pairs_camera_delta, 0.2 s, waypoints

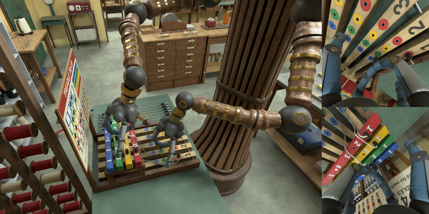R -195 115 815, -36 78 51, -90 -14 -42, 0, tips 0 -7 166, 115 0 177, -1 7 166, -128 0 172. L 3 194 943, -35 78 52, 90 13 41, 0, tips 0 7 165, 116 0 177, 1 -8 165, -115 0 177. Base. Camera 853, -1 -77 -63

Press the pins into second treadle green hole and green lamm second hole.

R: position x=+0 y=+0 z=+0 thumb thumb_x=+0 thumb_y=+16 thumb_z=-15 index index_x=+0 index_y=+0 index_z=+0 middle middle_x=+1 middle_y=-23 middle_z=-20 ring ring_x=+0 ring_y=+0 ring_z=+0 | L: position x=+0 y=+0 z=+0 thumb thumb_x=+0 thumb_y=-15 thumb_z=-14 index index_x=+0 index_y=+0 index_z=+0 middle middle_x=-1 middle_y=+22 middle_z=-19 ring ring_x=-1 ring_y=+0 ring_z=+0 | base forward=+0 left=+0 turn_left=+0.0
